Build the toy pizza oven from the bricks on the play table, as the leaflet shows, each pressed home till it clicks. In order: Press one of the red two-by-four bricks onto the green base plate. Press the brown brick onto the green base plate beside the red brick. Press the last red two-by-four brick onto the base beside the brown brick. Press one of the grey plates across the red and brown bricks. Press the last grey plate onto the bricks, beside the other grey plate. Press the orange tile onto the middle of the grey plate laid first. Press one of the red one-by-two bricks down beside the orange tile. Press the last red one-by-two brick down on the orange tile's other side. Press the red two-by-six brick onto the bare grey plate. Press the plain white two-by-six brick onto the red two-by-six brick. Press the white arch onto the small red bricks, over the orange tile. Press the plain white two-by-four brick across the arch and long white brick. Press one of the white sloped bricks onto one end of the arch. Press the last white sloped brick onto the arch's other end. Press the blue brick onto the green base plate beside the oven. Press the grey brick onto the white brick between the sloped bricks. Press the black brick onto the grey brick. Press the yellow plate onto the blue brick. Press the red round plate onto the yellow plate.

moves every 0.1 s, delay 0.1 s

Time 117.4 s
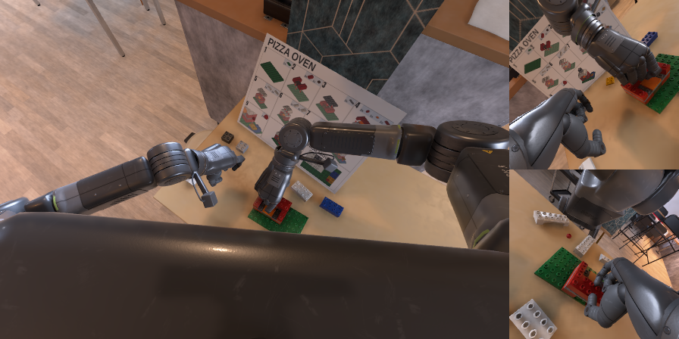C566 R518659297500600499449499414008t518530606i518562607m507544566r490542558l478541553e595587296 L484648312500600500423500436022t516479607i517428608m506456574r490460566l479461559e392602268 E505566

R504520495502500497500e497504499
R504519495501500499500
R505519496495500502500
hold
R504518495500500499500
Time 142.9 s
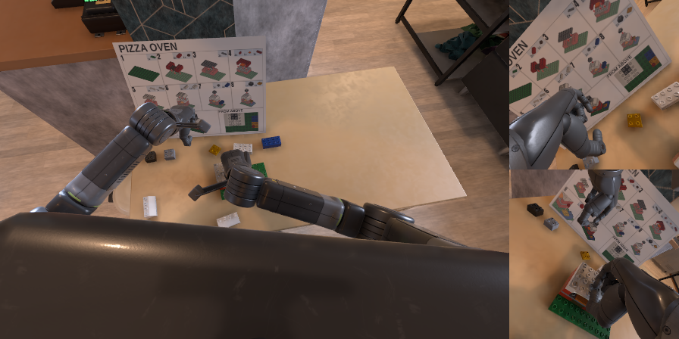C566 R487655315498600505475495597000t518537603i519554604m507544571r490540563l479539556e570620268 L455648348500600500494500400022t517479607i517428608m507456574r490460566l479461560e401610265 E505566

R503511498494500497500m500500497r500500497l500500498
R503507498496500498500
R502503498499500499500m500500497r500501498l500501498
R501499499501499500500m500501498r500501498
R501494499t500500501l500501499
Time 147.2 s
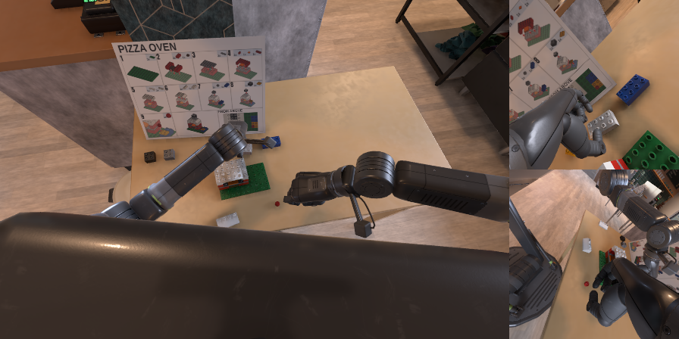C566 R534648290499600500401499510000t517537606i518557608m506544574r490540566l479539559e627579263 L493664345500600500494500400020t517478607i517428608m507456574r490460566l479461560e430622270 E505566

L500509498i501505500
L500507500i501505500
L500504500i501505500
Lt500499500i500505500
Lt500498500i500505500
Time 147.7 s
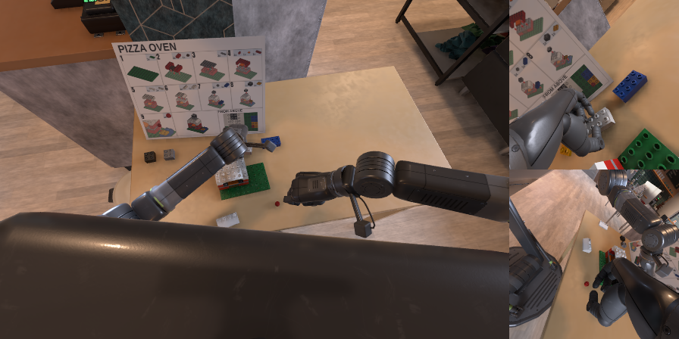C566 R534648290499600500401499510000t517537606i518557608m506544574r490540566l479539559e627579263 L493667345500600500494500400011t517472607i518437608m507456574r490460566l479461560e430622269 E505566

Lt501496499i501505500
Li501505500
Lt500500499i500501499
Lt500497498i500504498m500500498r500500499l500500498
Lt500496498i500504497m500500497r500500497l501500497
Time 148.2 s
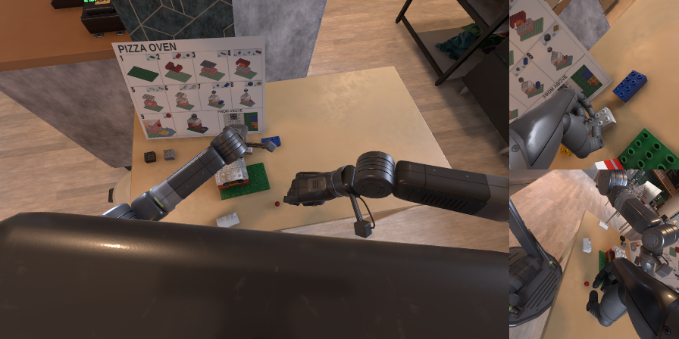C566 R534648290499600500401499510000t517537606i518557608m506544574r490540566l479539559e627579263 L493667345500600500494500400008t517471607i518439609m507456574r490460566l479461560e430622269 E505566

L499496500m500500497
L499491500t500498498i501504498m500500497r500500497l501500497
L499485501m500500497r500500497
L500482501l500499498
L500488500r499499499
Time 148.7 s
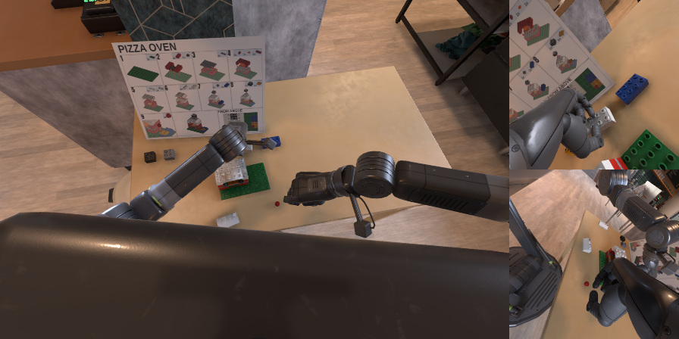C566 R534648290499600500401499510000t517537606i518557608m506544574r490540566l479539559e627579263 L493663345500600500495500400008t517470607i518439609m507456569r491460561l479461555e430622270 E505566

hold
L499499500
hold
L499497500
L499487499500502500500
L499476497501506500500
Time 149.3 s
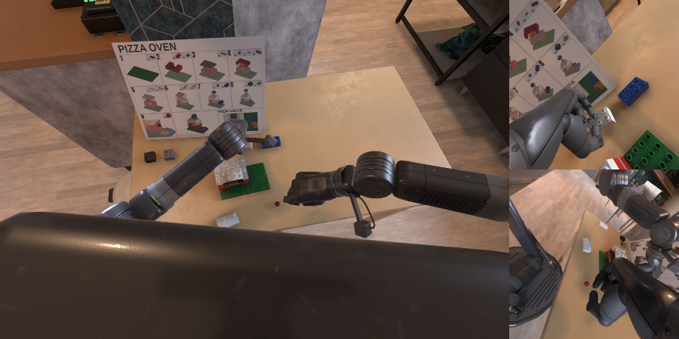C566 R534648290499600500401499510000t517537606i518557608m506544574r490540566l479539559e627579263 L493659344500600500493500400008t517470607i518439609m507456568r490459561l479460555e429622270 E505566

L497469491501514500500e479492508
L495468485500522501500
L493474481499527501500t500498499
L493480480500529500500i501505497m500500499r500500499
L493486480500529499500i501506497r500499499l500500499
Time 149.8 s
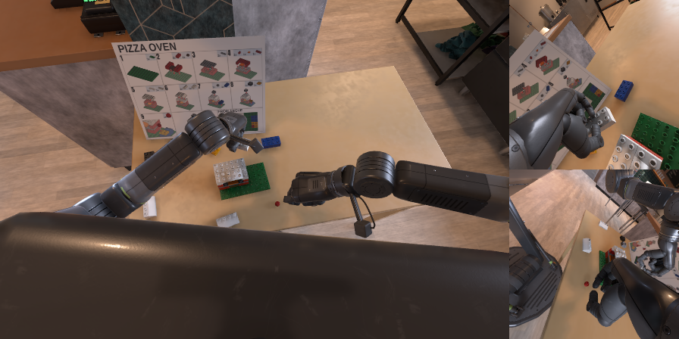C566 R534648290499600500401499510000t517537606i518557608m506544574r490540566l479539559e627579263 L490645337499600501455501410008t517470607i518439609m507456568r490459560l479460555e414615274 E505566

L494490480500529499500t500497498m500500498r500499498
L494493480500529500500m500500498l500499498
L494495480500530500500m500499498r500499498
L493499480499529499500
L493501481499529499500
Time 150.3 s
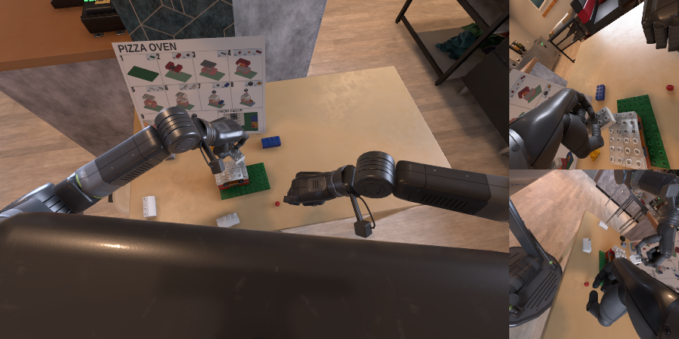C566 R534648290500600500401500510000t517537606i518557608m506544574r490540566l479539559e628579263 L487641326500600502416501446008t517470607i518439608m507455565r490458558l478459553e398604276 E505566

L494505482500527500500
L495508485500523500500
L496513489499515499500
L498515495499508499500
L499510498500503500500
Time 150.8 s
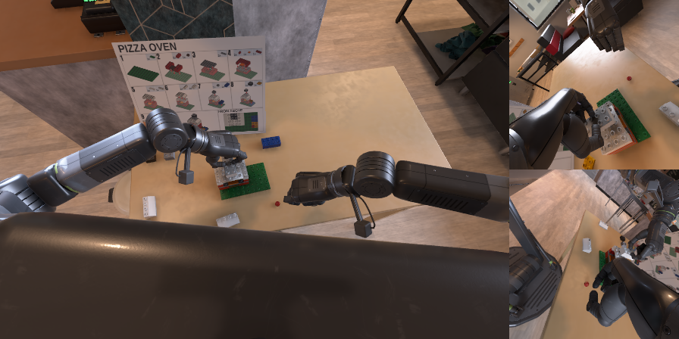C566 R534648290500600500401500510000t517537606i518557608m506544574r490540566l479539559e628579263 L485647319502600501402502478008t517470607i518439608m507455565r490458558l478459552e393599277 E505566

hold
L500500500500500500500
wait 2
L501499501498500501500
L502500501497500502500
L502501500498500502500
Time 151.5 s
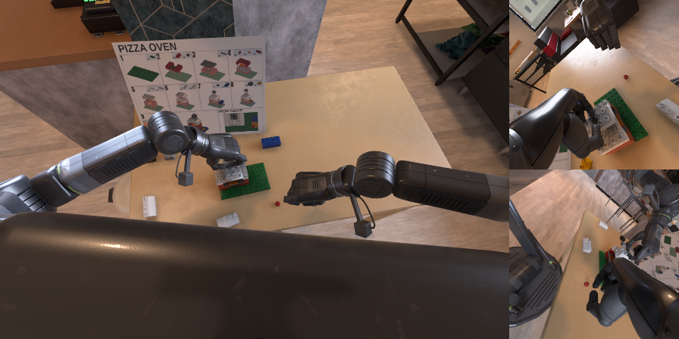C566 R534648290500600500401500510000t517537606i518557608m506544574r490540566l479539559e628579263 L485648319501600500402501479008t517470607i518439608m507455565r490458558l478459552e393599277 E505566

L501503500
L500503500
L500503500
hold
R500500501
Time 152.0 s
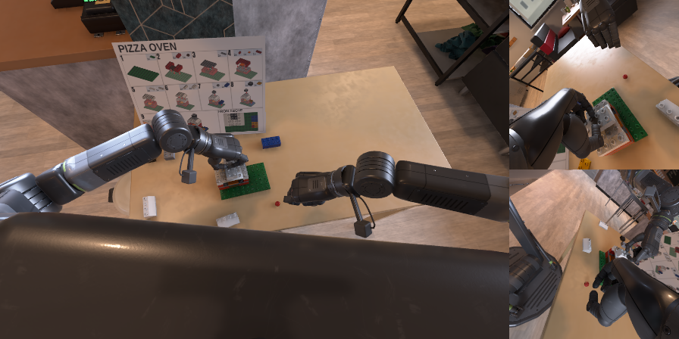C566 R534648290500600500401500510000t517537606i518557608m506544574r490540566l479539559e628579263 L485649319499600499402499479008t517470607i518439608m507455565r490458558l478459552e395600278 E505566

hold
hold
L499501499500501500500
L499500499
L499501499
L499502499
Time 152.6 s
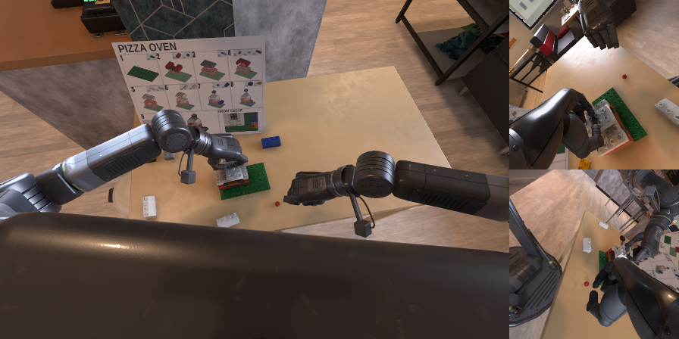C566 R534648291500600500401500510000t517537606i518557608m506544574r490540566l479539559e627579263 L485649319499600499402499480008t517470607i518439608m507455565r490458558l478459552e394599278 E505566

L499506499
L498511498499500501500
L498515497
L497517496498500502500
L497518496497500504500
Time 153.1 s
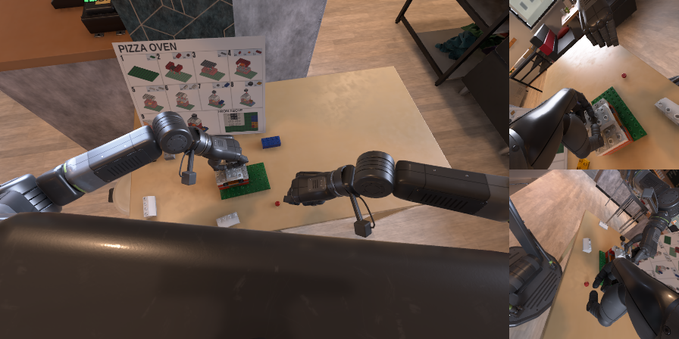C566 R534648291500600500401500510000t517537606i518557608m506544574r490540566l479539559e628579264 L485650319499600499402499480008t517470606i518438607m507455565r490458558l478459552e395600278 E505566

L497519495497500506500
L497519495498500501500
L496518495499500496500
L497518495499500499500
L498518495498501505500
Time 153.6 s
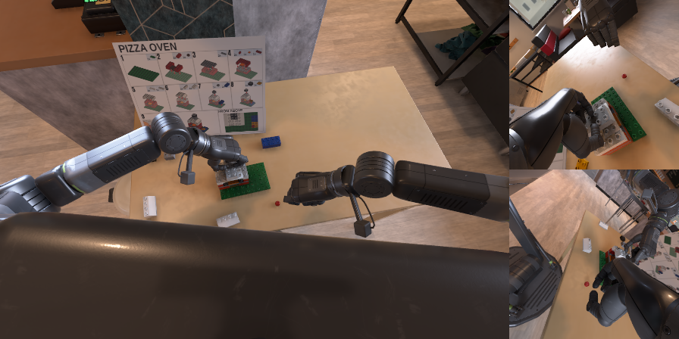C566 R534649291500600500401500510000t517537606i518557608m506544574r490540566l479539559e628579264 L485651319502600498402501479008t517469605i518437606m507455565r490458558l478459552e394600278 E505566

L499513496498501505500
L499508497499500501500
L499503498500500500500
L500500499501501500500
L500500499
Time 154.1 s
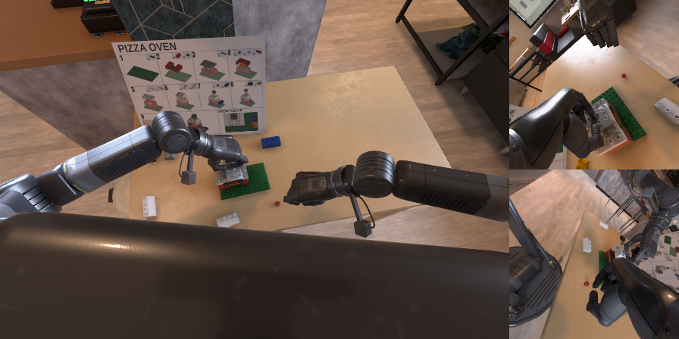C566 R534648290500600500401500510000t517537606i518557608m506544574r490540566l479539559e627579263 L485650318499600499402499480008t517470607i518438607m507455565r490458558l478459552e394600278 E505566

hold
hold
hold
R499494500t500494500i499506500 L500499500t500498499i500503499
R496489499500499500500t500489500i499511500 L500498500t500500499i500501500
R489488498500497500500t499485500i498516500 L500494500t500501500i500499500
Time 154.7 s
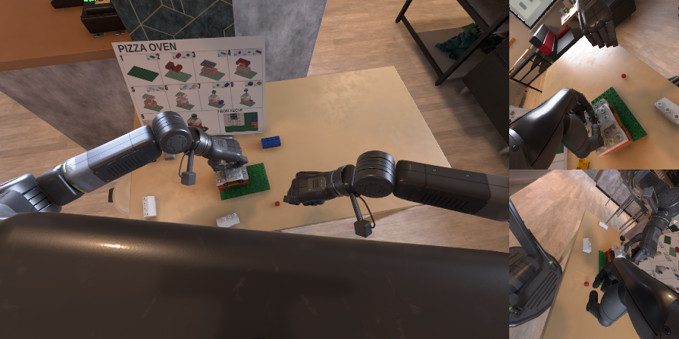C566 R534647290500600500401500510003t517534606i518560608m506544574r490540566l479539559e628578264 L485650318499600499402499480008t517470607i518438608m507455565r490458558l478459552e394600278 E505566

R482491497500495500500t498485502i498517501 L499488500t500502500i500498500
R475494496500494500500t497484509i497518509 L496480499500502500500t500503500i500497499
R470496495500492500500t498484515i498517517 L490475497500506500500t499507500i499492500m500501504r500502503l500502502
R466499495500491499500t502485514i500511514 L479477493500515500500t499511501i498487500m500501505r500501504l500501504
R464502495500491499500t503490509i501504507 L468484488500523500500t498513505i498484505m500501507r500500504
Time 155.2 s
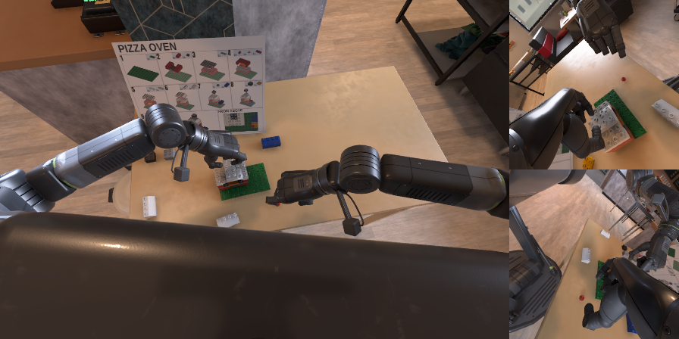C566 R522643289500600500400500499042t515509619i514589622m506544574r490540566l479539559e618585274 L482641317499600499401499487016t517475607i517433608m507456567r490459559l478460553e390593280 E505566

R464504494500491500500t502495504i501502502e468515526 L462491486500527500500t497515512i498483513r500500504l500500503
R465505494500491500500t499498501 L460497484499529500500t498515515i499486516m499500503r500500502
R465507494500491500500 L460502484499529500500t501511511m499500502r500500502l500500502
R465508494500491501500t498499500 L460505484499529499500t502507506i500495505r500500502
R467510494500491500500 L460508484499529500500m500500501l501500501
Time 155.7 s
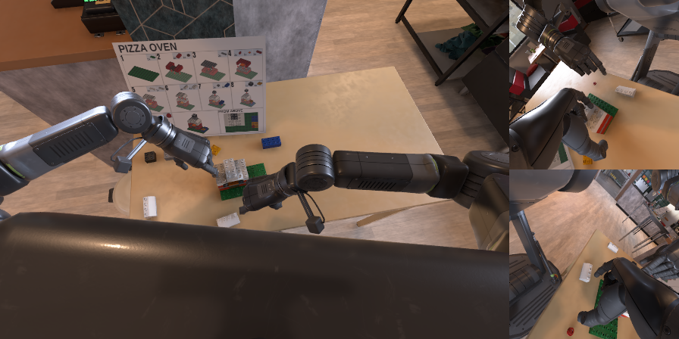C566 R502647286500600500402500482052t516502624i515592626m506544574r490540566l479539559e601593287 L462639309499600500407499537049t515497623i515410625m506457574r490459564l478460558e380581275 E505566

R468511494500492500500 L460510484500530500500t499501500r500501501
R470512495500493500500 L461512484500530500500t499500500r500501501l501501501
R474513496500493501500 L461513484500530500500
R480514497500494501500 L461515485500529500500
R486514497500496500500 L461518485499529500500
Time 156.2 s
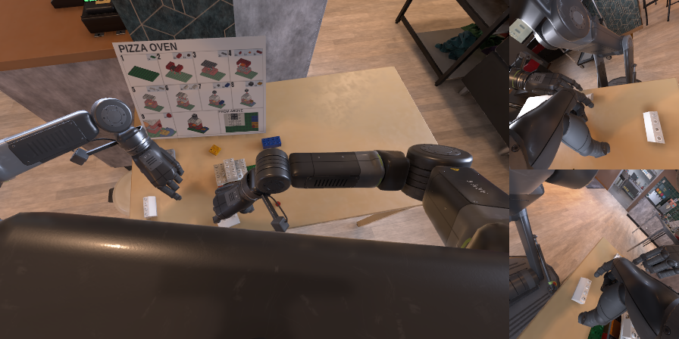C566 R486653284500600500405500468052t515501625i515592626m506544574r490540566l479539559e585599292 L440645301500600501440500580051t515498625i515408626m506457574r490460566l479461559e376576272 E505566

R493512498500498500500 L464521486499527501500
R498509499 L469521488500523501500
R500505500 L479521491500516500500
L489519495500509500500
L497512498500504501500
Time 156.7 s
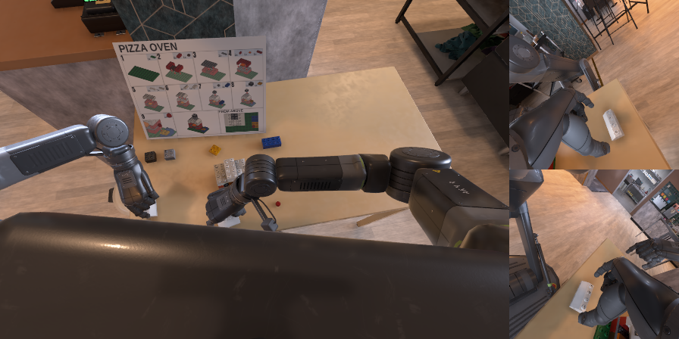C566 R483659283501600500406500465052t515501625i515592626m506544574r490540566l479539559e582600291 L424655296500600500475500597051t515498625i515408626m506457574r490460566l479461559e376576270 E505566

hold
L501499500
L501499500500500500500
R501500500 L501499500
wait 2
R502499500 L502499500
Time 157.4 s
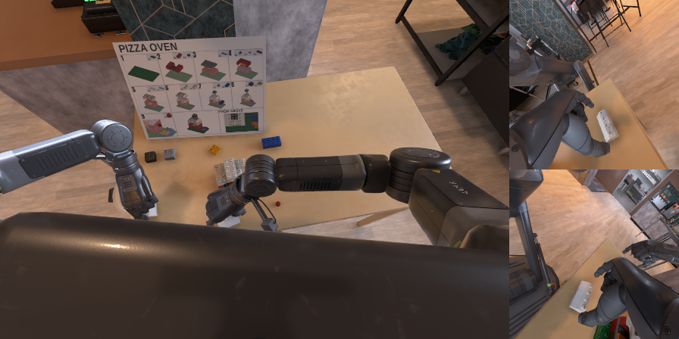C566 R483659283500600500406500466052t515501625i515592626m506544574r490540566l479539559e582601291 L423659295500600500478500598051t515498625i515408626m506457574r490460566l479461559e376577270 E505566

L503498500
R502499500
L501499500
hold
hold
Ri499501500
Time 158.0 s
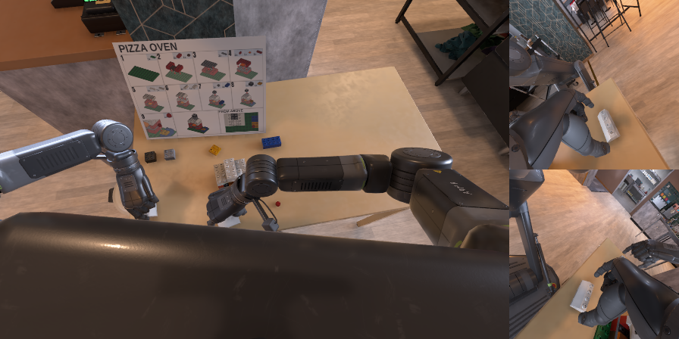C566 R484659283501600500406500466053t515501625i515592626m506544574r490540566l479539559e582600291 L424658295500600500478500598051t515498625i515408626m506457574r490460566l479461559e376577270 E505566

Rt500497500i499504500
Rt500492500i500509499
Rt500489499i500511498
Rt501490498i501509498
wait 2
Rt500499500
